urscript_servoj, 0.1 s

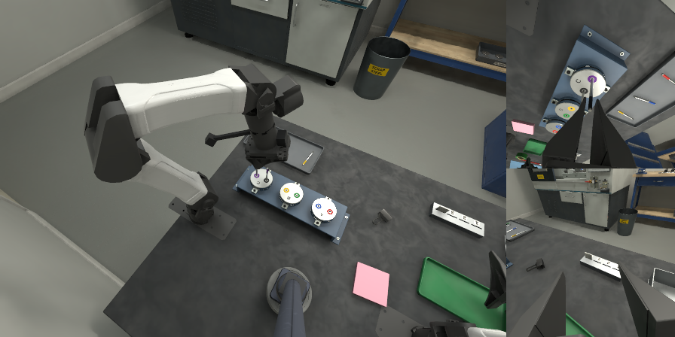R joints -65 3 143 61 18 54, 283 -369 128, 80 53 -27, 58 -81 14, 75. L joints 29 -22 123 69 80 -43, 221 211 114, 7 -24 -97, 95 30 -1, 14. Camera -99 36 633, 48 28 -83, 51 -86 0
servoj([-1.1316, 0.0597, 2.4933, 1.0563, 0.3088, 0.9391]) # right
rq_move(0) # right
servoj([0.5046, -0.3906, 2.1465, 1.2058, 1.3953, -0.7441]) # left
rq_move(208) # left

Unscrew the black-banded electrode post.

servoj([0.5034, -0.3610, 2.1255, 1.2894, 1.3360, -1.1678]) # left
